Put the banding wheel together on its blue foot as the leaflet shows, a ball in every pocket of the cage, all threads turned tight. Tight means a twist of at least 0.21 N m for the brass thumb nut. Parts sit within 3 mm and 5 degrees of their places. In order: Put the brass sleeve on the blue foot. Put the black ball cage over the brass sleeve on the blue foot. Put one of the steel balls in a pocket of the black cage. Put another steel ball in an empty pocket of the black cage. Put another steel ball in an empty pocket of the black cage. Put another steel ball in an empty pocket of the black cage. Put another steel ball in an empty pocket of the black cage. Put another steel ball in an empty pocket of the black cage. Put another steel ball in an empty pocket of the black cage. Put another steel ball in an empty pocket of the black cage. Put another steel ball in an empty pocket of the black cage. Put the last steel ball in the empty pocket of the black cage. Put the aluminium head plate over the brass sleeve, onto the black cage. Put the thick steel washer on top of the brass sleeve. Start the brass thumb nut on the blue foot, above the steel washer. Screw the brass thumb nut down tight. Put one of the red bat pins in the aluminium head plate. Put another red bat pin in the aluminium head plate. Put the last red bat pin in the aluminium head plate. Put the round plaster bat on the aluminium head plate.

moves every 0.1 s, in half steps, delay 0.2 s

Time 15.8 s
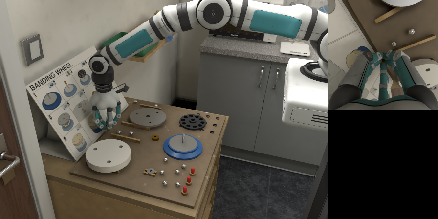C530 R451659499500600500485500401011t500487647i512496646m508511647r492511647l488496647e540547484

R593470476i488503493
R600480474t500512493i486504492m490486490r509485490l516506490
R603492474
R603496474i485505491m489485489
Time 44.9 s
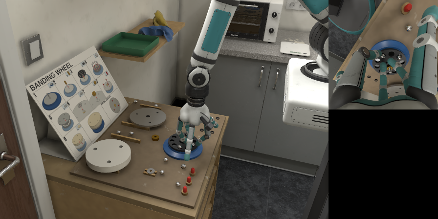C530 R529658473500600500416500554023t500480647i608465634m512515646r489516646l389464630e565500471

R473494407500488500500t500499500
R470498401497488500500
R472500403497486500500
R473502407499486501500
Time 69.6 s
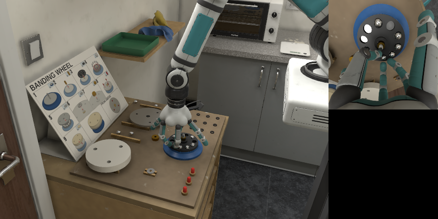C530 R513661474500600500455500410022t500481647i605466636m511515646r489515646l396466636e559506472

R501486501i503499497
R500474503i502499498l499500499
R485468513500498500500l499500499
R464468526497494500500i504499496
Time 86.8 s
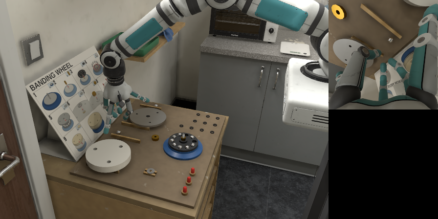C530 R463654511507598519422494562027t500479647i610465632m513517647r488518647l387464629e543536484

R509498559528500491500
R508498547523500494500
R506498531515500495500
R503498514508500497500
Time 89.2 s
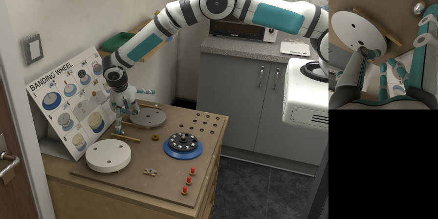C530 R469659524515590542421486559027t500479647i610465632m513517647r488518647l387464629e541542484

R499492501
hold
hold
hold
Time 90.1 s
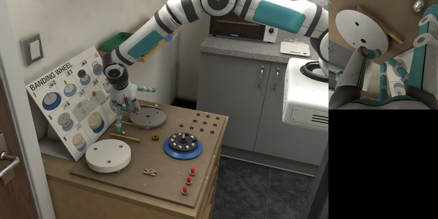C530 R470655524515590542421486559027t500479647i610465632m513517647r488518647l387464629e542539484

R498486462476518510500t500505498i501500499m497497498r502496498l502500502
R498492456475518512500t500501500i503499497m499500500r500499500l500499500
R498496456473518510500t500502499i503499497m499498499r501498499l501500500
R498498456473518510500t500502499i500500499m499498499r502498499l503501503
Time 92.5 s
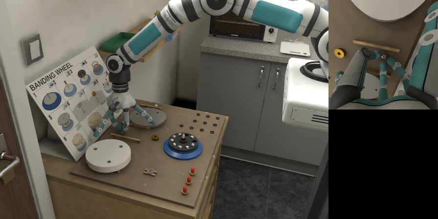C530 R465665499503599483454516588020t500482646i613464629m510514647r489514647l387463629e542542490

Rt500501500r503495500
Rt500503498i499500501m498498499r502498499l501500501
Rt500505496i495501504m498497497r502498497l506502505
Ri494502505
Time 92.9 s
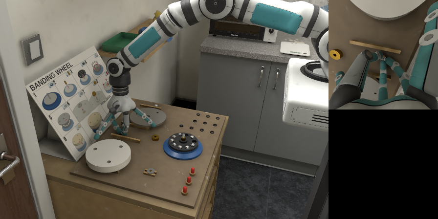C530 R465667500503599483454516588012t500485647i613464629m508511647r492510648l387463629e542544490

Rt500505498i494502505r502498498l506502505
Ri494502504l506502505
Ri494502504l506502505
Rt500504498i495502504l506502504
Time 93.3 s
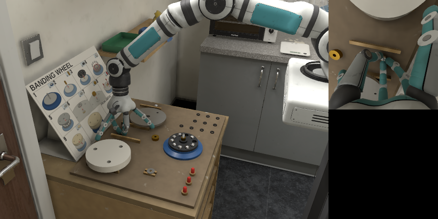C530 R465668500503599483454516588011t500486646i607465634m508511646r492511646l393465634e542544490

hold
R503496500i497501502l503501502
R503484500i496501503l502501501
R506466500
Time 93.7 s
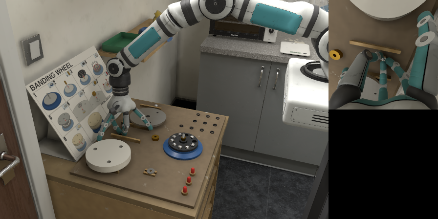C530 R465668500503599483454516588011t500486646i601467638m508511646r492511646l401468639e542544490

R524448498503504500500
R544442495506508500500
R572460489506510500500
R596484484506514500500
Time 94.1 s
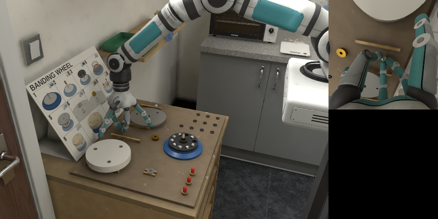C530 R468660499502599485456515589012t500486646i598468641m508511646r492511646l402468640e545532489

R606496483508516500500
R606498483508514500500
R607500481507514498500
R607500481507516498500
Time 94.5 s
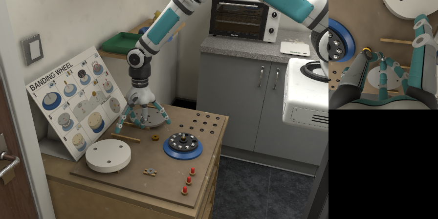C530 R488657496500600490466509594012t500486646i598468641m508511646r492511646l402468640e554515486

R606498483508516500500
R604498481508514500500
R594500483507514498500
R579504487507512498500t500503498m499498499r501498499
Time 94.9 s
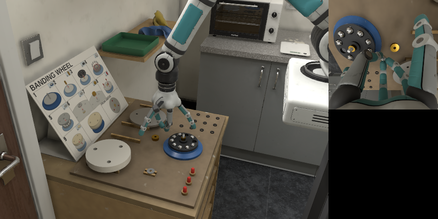C530 R511657492499600496477503597012t500486646i598468641m508511646r492511646l402468640e562504483

R547514495t500501500m500499500r500499500
R517522500t500499500m500501500r500501500
R501516501r500501500
Rt500499500m501501500r499501500
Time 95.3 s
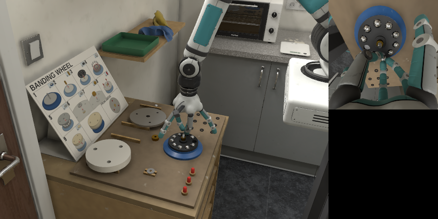C530 R524658489499600500483500599012t500486647i598468641m509512647r492511647l402468640e564502481

Rm501501500r499501500
Rt500496500i504499497m502503500r498503500l496499497
Rt500496500i510497493m502503500r498503500l491497494
Ri512496491r498503500l489496492
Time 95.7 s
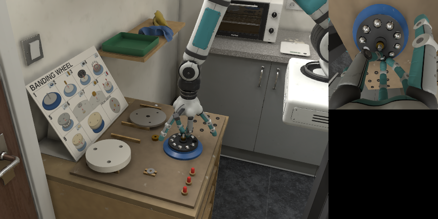C530 R524661489500600500483500599015t500485647i598468641m509513646r491512647l402468640e562504481

Ri510497492l490497493
Ri506498495l493498495
R501496501
R503484503i502499498l499499499
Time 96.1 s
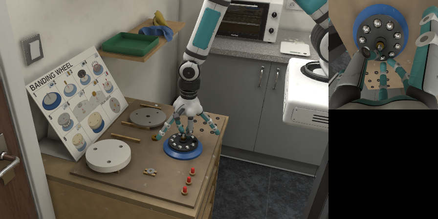C530 R524661489500600500483500599022t500481647i610464632m511515646r489515646l390464632e562504481

R502472507500498500500l498499498
R491468530500492500500l498499498
R477472558500486500500t500498500i502500498m501501500r499501500
R466482584500480500500m502502500r499502500
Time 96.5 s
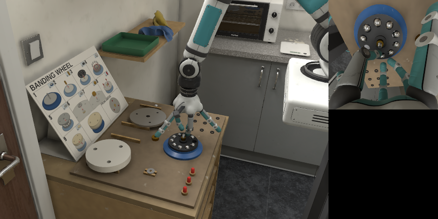C530 R524658490500600500483500598022t500481647i612464630m511515647r489516647l388464630e564502481

R462494594500478500500t500498500
R459498597500478500500i503499497m501501500
R461498598500478500500
R461498598500478500500
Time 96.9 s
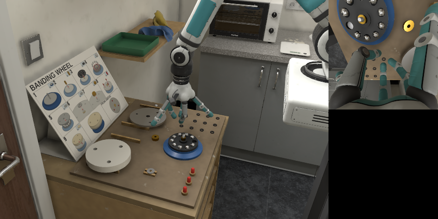C530 R516654509500600500467500595026t500479647i611464631m513517646r488517647l387463629e565504492

R461498598501478501500
R461498598501478501500i502499498
R461500595501478501500
R461504593501478501500i501499499
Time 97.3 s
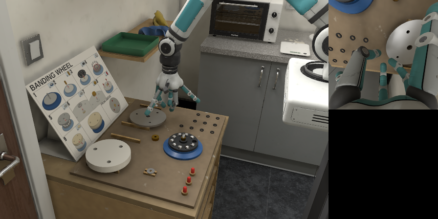C530 R508654528500600499454501589027t500478647i612464630m513517646r488518647l387463629e563510500

R465508585501480501500
R477516561500486500500
R488522533500490500500
R497516511
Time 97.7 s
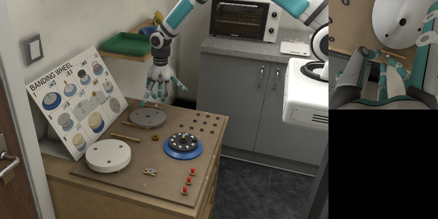C530 R498656550500600499439500579027t500478647i613463629m513517646r488518647l387463629e560523511

R501504501
R501498499501500501500
hold
hold
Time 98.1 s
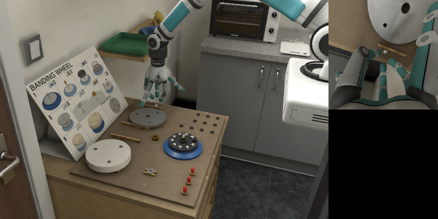C530 R497658552500600499436500577027t500478647i613463629m513517646r488518647l387463629e559525512

hold
hold
hold
R501498499
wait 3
R507484513504500499500
R515474531508500494500
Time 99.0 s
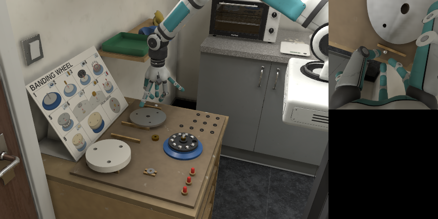C530 R497658552500600500436500577027t500478647i613463629m513517646r488518647l387463629e559525512

R524478559511500491500
R531490583514500491500
R537504591517502491500
R535514587518502490500
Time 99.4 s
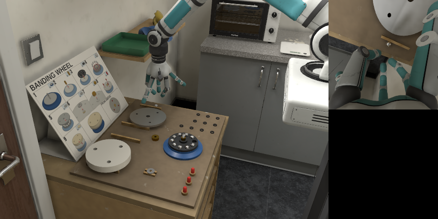C530 R500655562504600506436498577027t500478647i613463629m513517646r488518647l387463629e561525515

R525524560514500491500
R515528531508500494500
R506518511506500497500
hold
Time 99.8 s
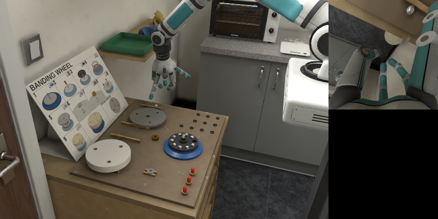C530 R506658577510598516436494577027t500478647i613463629m513517646r488518647l387463629e561530519

hold
hold
R501514499
R503526500
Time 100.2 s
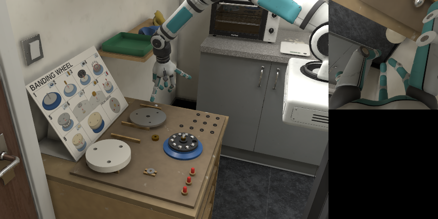C530 R507660579512598518436493577027t500478647i613463629m513517646r488518647l387463629e560532520

R503526500
R503518500
R506510497
R510500496
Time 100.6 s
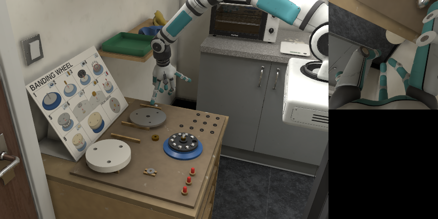C530 R507665579512598518436493577027t500478647i613463629m513517646r488518647l387463629e560535520

R513496496
R513496496
R513498496
R511498497
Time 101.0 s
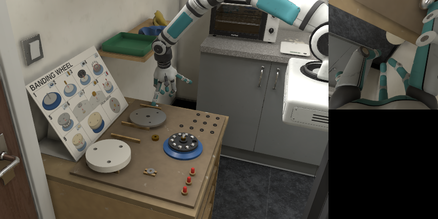C530 R509666579512598518436493577027t500478647i613463629m513517646r488518647l387463629e560535521

R513498496
R513498496
R511498497
R511498497
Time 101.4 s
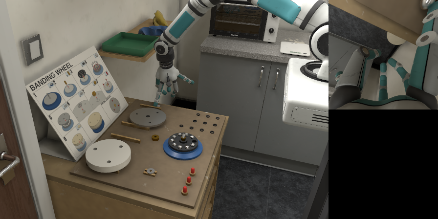C530 R511666578512598518436493577027t500478647i613463629m513517646r488518647l387463629e561533521

R513498496
R511498494
R511498494
R513498496
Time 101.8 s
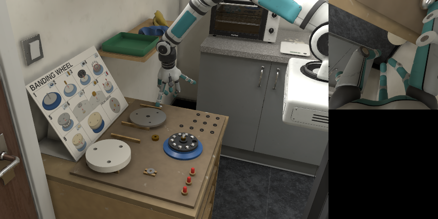C530 R513666577512598518436493577027t500478647i613463629m513517646r488518647l387463629e561532520

R511498497
R511498497
R513498496
R513498496
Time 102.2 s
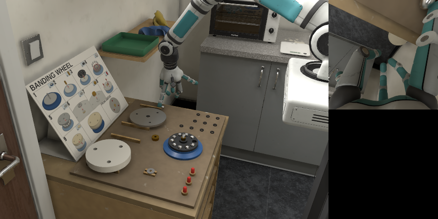C530 R515666576512598518436493577027t500478647i613463629m513517646r488518647l387463629e562530520

R511498494
R510498496
R504494499
R499492501
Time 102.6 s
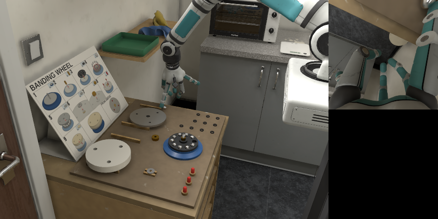C530 R518666575512598518436493577027t500478647i613463629m513517646r488518647l387463629e563529520

R497494500
hold
hold
hold
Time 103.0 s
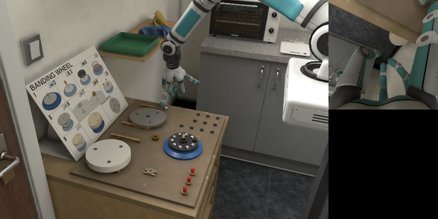C530 R518665575512598518436493577027t500478647i613463629m513517646r488518647l387463629e563528520

R503486500
R501472499500502500500
R500468494499510501500
R498474487499520504500
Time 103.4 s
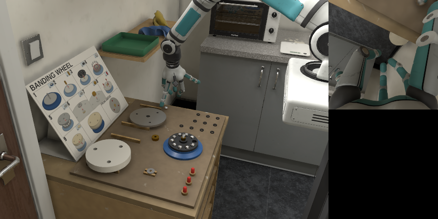C530 R517663575512598518436493577027t500478647i613463629m513517646r488518647l387463629e563528520

R495480479497528506500
R492486470496532507500
R488490466496534507500
R490494465496534507500
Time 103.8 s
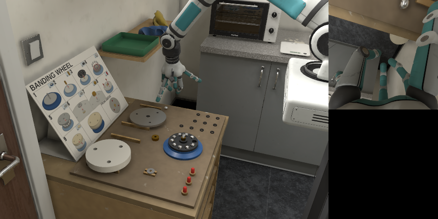C530 R516659572511598515450493586027t500478647i613463629m513517646r488518647l387463629e564524518

R492498465496534507500
R492498465496534507500
R490498465496534507500
R490498465497534506500
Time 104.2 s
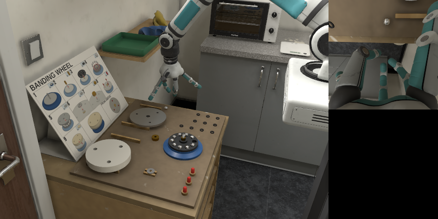C530 R514658564509599509475493596027t500478647i613463629m513517646r488518647l387463629e564522516

R491498466497534506500
R490498465496534507500
R490498465496532507500
R492500465496532507500
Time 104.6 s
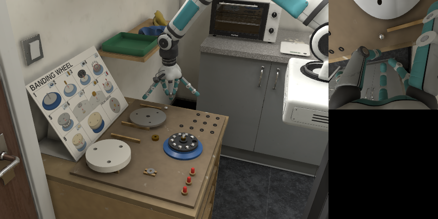C530 R511658555506600505504495600027t500478647i613463629m513517646r488518647l387463629e563520513

R492498468496532507500
R492498470496530507500
R494500477497522506500
R497502486497516503500
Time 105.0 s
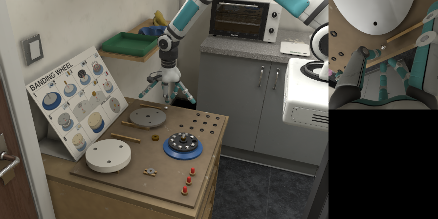C530 R508658548501600501528499596027t500478647i613463629m513517646r488518647l387463629e563518510

R501502493499508501500
hold
hold
hold
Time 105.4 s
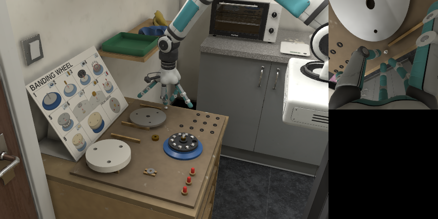C530 R508658546500600500535500594027t500478647i613463629m513517646r488518647l387463629e563518510

R497512506492500503500
R493528510486500506500
R496538510490500504500
R500536503496500501500t500502500m499499500r501498500
R501528499499500501500t500505500m497496500r503496500
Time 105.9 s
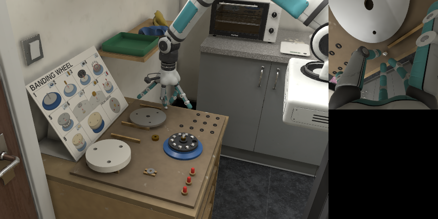C530 R506663547498600494535507593027t500478647i613463629m513517646r488518647l387463629e561523514

R501518499t500505500
Rt500505500m497496500r503496500
R503502500t500505500m497496500r503496500
Rt500505500r503496500
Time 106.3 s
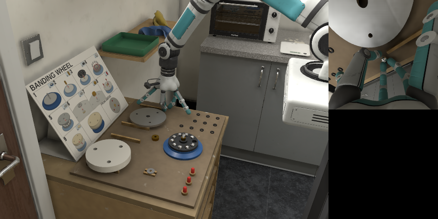C530 R506668547497600493535508593019t500483647i613463629m510514646r490514646l387463629e560526515

Rt500501500r500500501
Rt500504497i499501501m499498498r501498498l501500501
Rt500505497i496502504m498497498r502498498l504501504
Rt500505497i495502505l506502505
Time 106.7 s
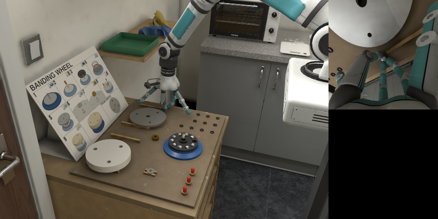C530 R506668548497600493535508593013t500485648i613463629m509512647r492511647l387463629e560526515

Ri494502505l506502505
Rl505502504
Ri496501503l506502505
R501500499i495501503l506502504
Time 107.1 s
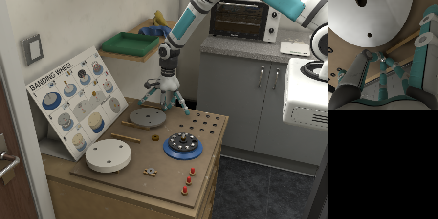C530 R506668548497600493535508593012t500486647i608465634m508512646r492511646l393465634e560526515

R501486499
R503468494500502500500i495502503
R511446477500512500500i496502503r502497498l503501502
R520438453501520499500
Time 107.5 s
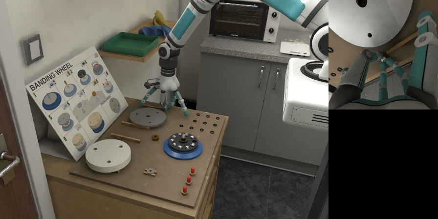C530 R506667547497600493535508593013t500486646i602467638m509512646r492512646l400467639e561525515

R529452427503526497500
R534472408503528497500
R535488400501528499500
R538496400500528497500
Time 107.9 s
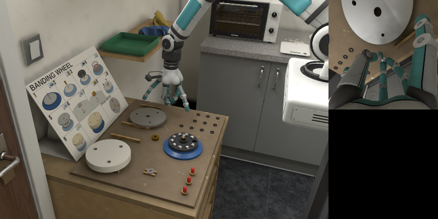C530 R511656535497600495550506586012t500486646i598468641m509512647r492512646l402468641e565510504

R539498402500528497500
R538498400503528497500
R538498400503530497500
R538498400501530499500
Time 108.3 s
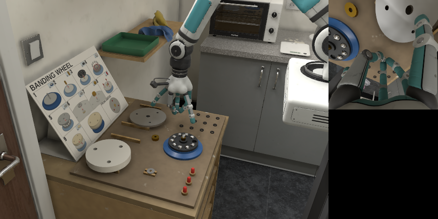C530 R518655516498600496565504576012t500486646i598469641m509512647r492512646l403468641e566505496

R539498402500528497500
R537500405500528497500
R531508416501526499500
R527516432501522499500t500503499r501498499
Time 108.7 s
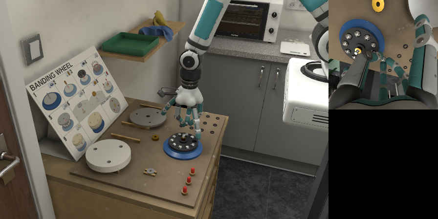C530 R526655494499600499580501560012t500486646i598469641m509512647r492512646l403468641e567499484

R518524464t500501500m499499500r500499500
R507526490t500499500m500501500r500501500
R501516501497502500500m501501500r500501500
Rt500499499
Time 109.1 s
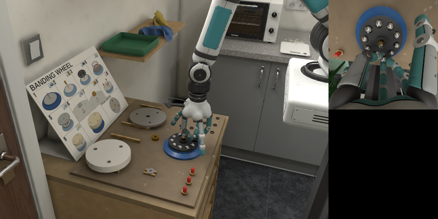C530 R531659479500600501588500547013t500486647i598469641m509512647r491512647l403468641e564501475

Rm501501500r499501500
Rt500497500m502503500r498503500
Rt500497500m502503500r498502500
Rt500497500i506498496l494498496
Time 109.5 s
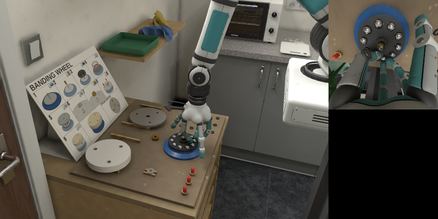C530 R531661479500600500589500546015t500484646i598469641m509513647r491513646l403468641e564501476

Ri510496492r499501500l489497492
Ri511496491l488496491
Ri509497493l491497493
Rl495498495
